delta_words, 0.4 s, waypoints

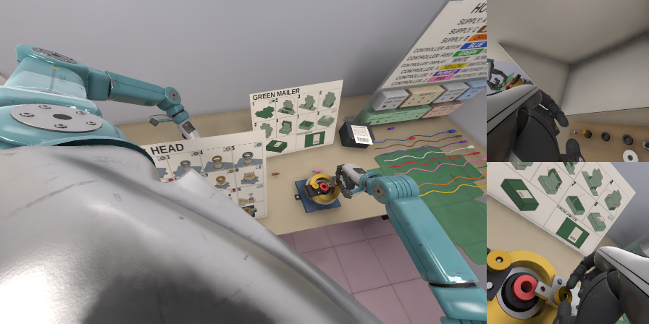R 367 574 260, 0 100 0, 9 0 100, 9, tips 15 30 107, 19 64 108, 6 44 68. L -201 569 415, 0 100 0, -75 0 66, 11, tips 17 -28 107, 18 -66 107, 6 -44 74. Base. Head 39 58. Camera 675, 0 85 53, 100 0 0

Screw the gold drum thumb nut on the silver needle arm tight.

R left 1 away 1 ccw 24 close 1t502499500i500496500m500500506 L right 0 open 1t500500500i500500500m499500500 B500500500
